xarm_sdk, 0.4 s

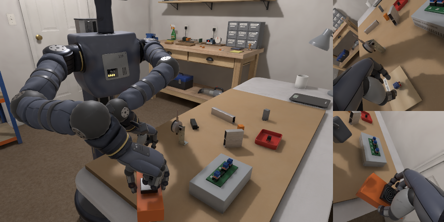R 689 -245 901, 0 1 -100, 54 84 0, 34, tips 16 14 124, 16 80 125, 6 45 62, -10 43 56, -22 41 51. L 470 -92 816, -4 0 -100, 7 -100 0, 16, tips 15 -25 125, 15 -68 125, 6 -44 74, -10 -40 66, -21 -39 59. Base. Camera 1019 -478 1282, -69 60 -41, 65 76 1
right.set_servo_cartesian([688.8, -245.5, 900.9, 179.7, -0.2, 147.6])
right.set_gripper_position(300)
right.move_thumb(16.5, 13.8, 124.4)
right.move_index(15.6, 80.0, 125.1)
right.move_middle(6.0, 45.4, 62.5)
right.move_ring(-10.0, 42.9, 55.7)
right.move_little(-21.7, 41.3, 51.1)
left.set_servo_cartesian([469.6, -92.4, 816.3, -179.9, 2.3, 4.3])
left.set_gripper_position(139)
left.move_thumb(15.3, -25.2, 124.7)
left.move_index(15.0, -68.2, 125.0)
left.move_middle(5.8, -43.6, 74.1)
left.move_ring(-9.8, -40.1, 66.3)
left.move_little(-21.0, -39.0, 59.1)
base.move(0.0, 0.0, 0.0)

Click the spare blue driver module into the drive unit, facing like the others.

right.set_servo_cartesian([688.8, -245.2, 901.2, 179.7, -0.2, 147.6])
right.set_gripper_position(165)
right.move_thumb(17.8, 47.8, 115.4)
right.move_index(19.2, 45.0, 115.1)
right.move_middle(6.0, 45.4, 62.4)
right.move_ring(-10.2, 42.7, 55.6)
right.move_little(-21.4, 41.3, 51.2)
left.set_servo_cartesian([471.0, -89.0, 788.2, -179.9, 2.3, 4.7])
left.set_gripper_position(137)
left.move_thumb(15.1, -24.5, 124.6)
left.move_index(14.8, -67.8, 124.9)
left.move_middle(5.7, -43.8, 74.5)
left.move_little(-21.6, -39.1, 58.7)
